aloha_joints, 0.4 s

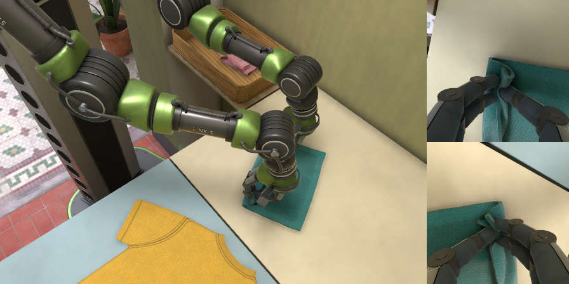R joints -24 24 59 -6 -66 -162, 541 -11 30, -38 -5 -93, -92 -11 38, 0, tips 0 -11 144, 12 4 146, -12 4 147. L joints -7 12 77 -5 -71 -165, 513 163 31, -38 -4 -93, 92 11 -38, 1, tips 0 12 145, 12 -7 148, -12 -6 148. Torso joints 746. Base. Camera 683 -412 776, -33 51 -79, 84 54 0
[-0.123, 0.202, 1.347, -0.079, -1.247, -2.884, 0.01, 0.000, 0.012, 0.145, 0.012, -0.007, 0.148, -0.012, -0.006, 0.148, -0.418, 0.423, 1.027, -0.100, -1.154, -2.820, 0.00, 0.000, -0.011, 0.144, 0.012, 0.004, 0.146, -0.012, 0.004, 0.147, 0.746, 0.000, 0.000, 0.000]

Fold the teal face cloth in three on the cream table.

[-0.129, 0.168, 1.399, -0.081, -1.266, -2.879, 0.00, 0.000, -0.002, 0.140, 0.012, 0.006, 0.142, -0.012, 0.006, 0.142, -0.427, 0.363, 1.128, -0.102, -1.196, -2.814, 0.00, 0.000, 0.000, 0.140, 0.012, -0.006, 0.142, -0.012, -0.007, 0.142, 0.746, 0.000, 0.000, 0.000]
